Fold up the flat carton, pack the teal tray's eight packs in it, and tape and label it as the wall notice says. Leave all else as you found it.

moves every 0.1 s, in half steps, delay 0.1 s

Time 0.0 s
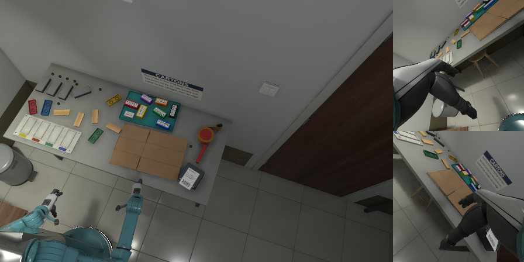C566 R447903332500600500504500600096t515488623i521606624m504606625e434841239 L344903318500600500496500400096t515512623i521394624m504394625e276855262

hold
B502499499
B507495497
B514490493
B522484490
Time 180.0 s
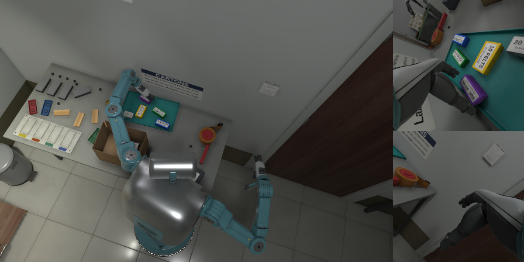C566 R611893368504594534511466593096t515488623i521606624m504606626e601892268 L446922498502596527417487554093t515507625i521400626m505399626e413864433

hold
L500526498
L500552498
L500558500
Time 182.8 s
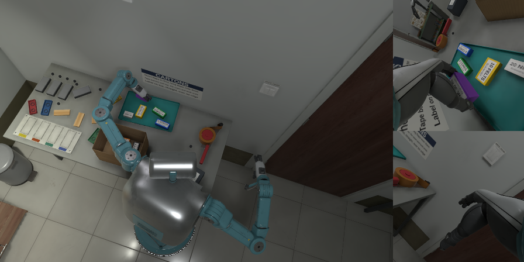C566 R611893368504594534511466593096t515488623i521606624m504606626e601892268 L441907485500596528414486548075t515497625i521407625m504407626e394857422

L466444407498490498500
L466444407498490498500
L464446407498490498500
L464446409498488498500
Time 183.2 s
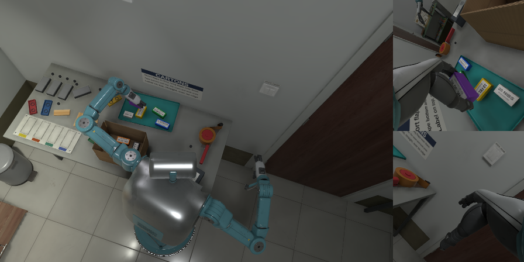C566 R611893368504594534511466593096t515488623i521606624m504606626e601892268 L434896468499596528410487542075t515497625i521407625m504407626e381854410

L466446409498488498500
L464450407498490500500e461494415
L462456403498490500500e466498407
L462468401498490498500e470502397
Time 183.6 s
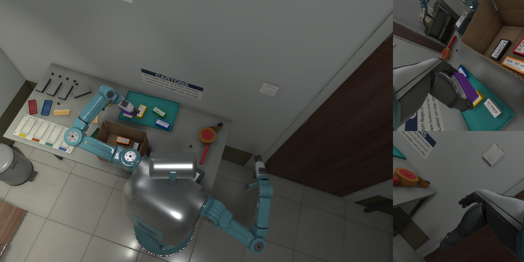C566 R611893368504594534511466593096t515488623i521606624m504606626e601892268 L427885448497596528407487535075t515497625i521407625m504407626e371851391

L462480399498488498500e478506394
L460500399498488500500
L462522405498490500500
L473558432498494500500
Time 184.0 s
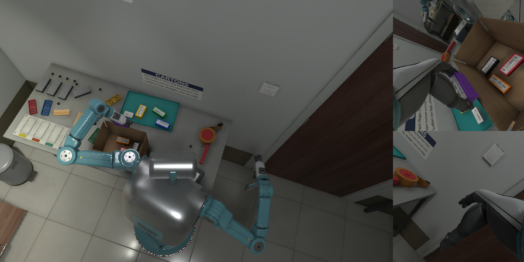C566 R611893368504594534511466593096t515488623i521606624m504606626e601892268 L418883427495596527404487527075t515497625i521407625m504407626e366853368

L487588462
L494606486e505520466
L498610496500500502500e502520484
L500610500e500516494
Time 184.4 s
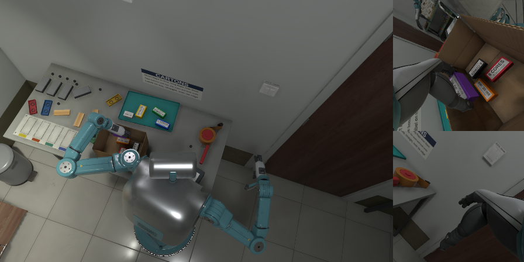C566 R611893368504594534511466593096t515488623i521606624m504606626e601892268 L415902419495596527404488525075t515497625i521407625m504407626e367856353

L500604498500500502500e500512504
L500578498e500510508
L500550500t499492500i500505501m500504500e500508508
L500524500t500497500i500502500m500501500
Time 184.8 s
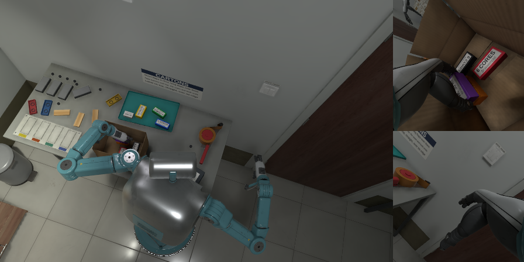C566 R611893368504594534511466593096t515488623i521606624m504606626e601892268 L415922419493596527404487525075t515497625i521407625m504407626e367859353

Lt500501500i500499500m500499500
Lt500501500m500498500
Lt500501500i500498500m500498500
Lt500502500i500498500m500497500
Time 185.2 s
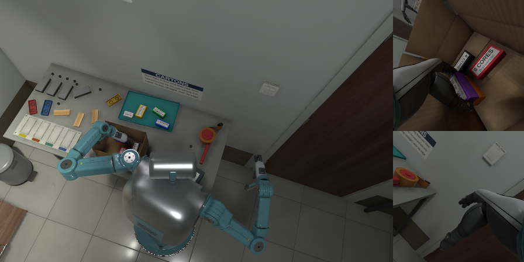C566 R611893368504594534511466593096t515488623i521606624m504606626e601892268 L415924419493596527404486525079t515499624i521405625m504406626e367860353

L500500500t500503500i500497500m500497500
hold
Lt500502500i500499500
hold
Lt500501500
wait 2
L500454500t500494500i500506500m500505500
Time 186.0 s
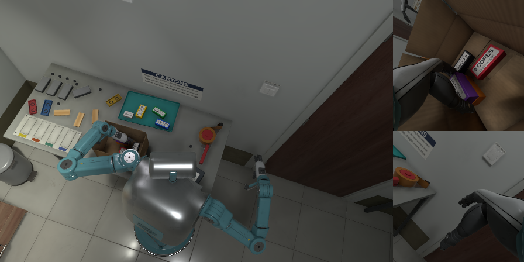C566 R611893368504594534511466593096t515488623i521606624m504606626e601892268 L415924419493596527404486525086t515503624i521402625m504403626e367860353

L500406500t500489500i500511500m500511500
L500386500t500488500i500508500m500511500e500488494
L500388502500498498500t500489500i500496500m500512500
L508390510498494496500t500498500i500503500m500501500
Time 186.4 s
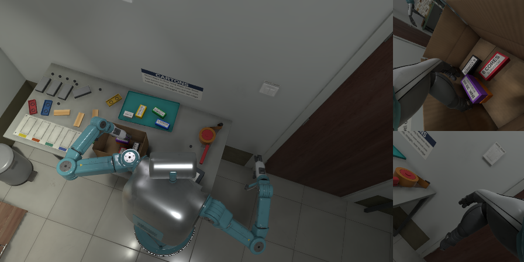C566 R611893368504594534511466593096t515488623i521606624m504606626e601892268 L415908419493596527404486525067t515494624i521411625m504412626e367857352

L520398520494488496500t501495500i500508500m500501500
L539426541490478496500t500498500i500505500m500503500
L557458559486468496500t500497500i500504500
L565484567486464494500t500499500m500501500
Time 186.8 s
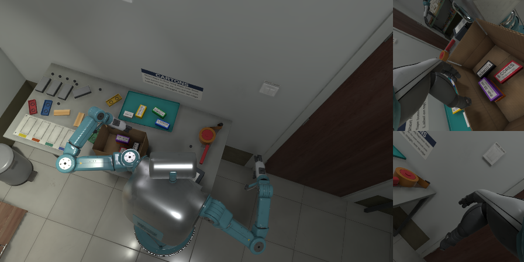C566 R611893368504594534511466593096t515488623i521606624m504606626e601892268 L420888424493597523402489517057t515488625i521415626m504416626e366853360

L563500567486464494500t500494500i500506500m500501500e509490588
L561512565488464494500t500499500i500503500e513498582
L559522563488464496500t500497500m500503500
L557532559488462496500t500502500m500501500
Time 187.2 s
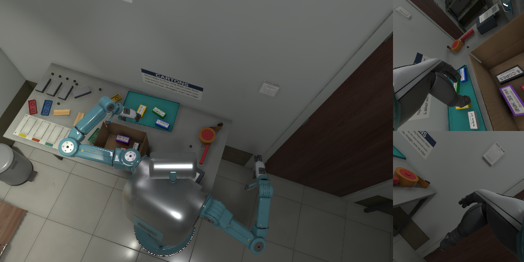C566 R611893368504594534511466593096t515488623i521606624m504606626e601892268 L433887437493599510401494491051t515485625i521419626m504418626e368850380

L553540557488462496500t500502500
L551548555488464494500
L549554555486464494500
L549558555486462496500
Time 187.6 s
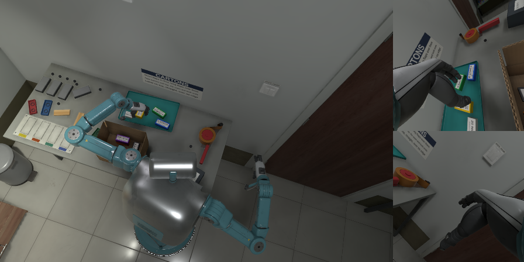C566 R611893368504594534511466593096t515488623i521606624m504606626e601892268 L446896450495600497407495463052t515486625i521419626m504420626e374851398

L549558553488462496500
L547558553488464496500
L547558553488464496500
L547558553488464496500
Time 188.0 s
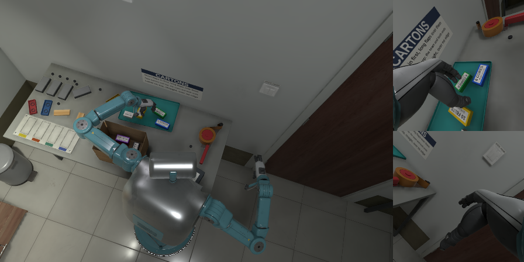C566 R611893368504594534511466593096t515488623i521606624m504606626e601892268 L455907460500599487418492443052t515487625i521419626m504420626e380854408

L547558553488462496500
L547558553488462496500
L545554549488466496500e551526545
L527534532494478498500e532510527
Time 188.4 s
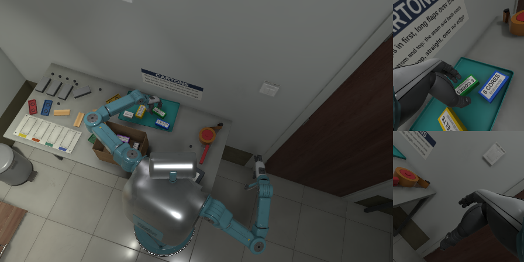C566 R611893368504594534511466593096t515488623i521606624m504606626e601892268 L467920472509597477439487422052t515487625i521419626m504420626e392862421

L508512512e512502510
L500502502
hold
L500504500
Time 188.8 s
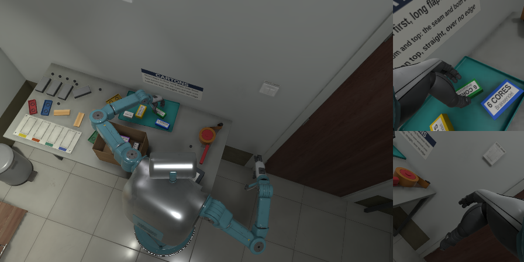C566 R611893368504594534511466593096t515488623i521606624m504606626e601892268 L470923474511596476444486418052t515487625i521419626m504420626e394862422

L498528500
L498552500
L500556500
L500544500
